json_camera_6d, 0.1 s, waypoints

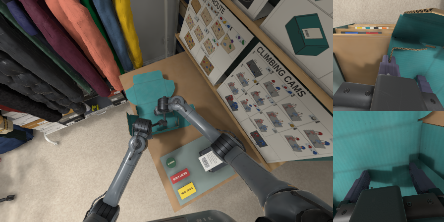R -22 6 897, -5 17 98, 96 -25 9, 89. L -108 136 797, -2 32 95, -27 -91 31, 3. Base. Head -9 69. Camera 855, 0 -36 -93
{"right": {"position": [-0.022, 0.006, 0.897], "rotation": [-0.258, -0.954, 0.155, 0.965, -0.245, 0.094], "gripper": 0.089}, "left": {"position": [-0.108, 0.136, 0.797], "rotation": [-0.964, 0.247, -0.101, -0.266, -0.914, 0.307], "gripper": 0.003}, "base": [0.000, 0.000, 0.000], "head": [-0.151, 1.201]}

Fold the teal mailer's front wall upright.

{"right": {"position": [-0.017, 0.017, 0.905], "rotation": [-0.268, -0.951, 0.155, 0.963, -0.257, 0.085], "gripper": 0.090}, "left": {"position": [-0.106, 0.140, 0.796], "rotation": [-0.960, 0.261, -0.102, -0.280, -0.912, 0.298], "gripper": 0.000}, "base": [0.000, 0.000, 0.000], "head": [-0.150, 1.200]}
